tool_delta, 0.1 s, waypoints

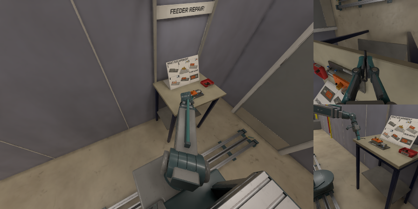R 328 777 609, 45 87 22, -78 50 -38, 3. Base. Camera 1679, 0 77 64, 100 0 0

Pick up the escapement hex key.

R496481472497496483497 B500501500
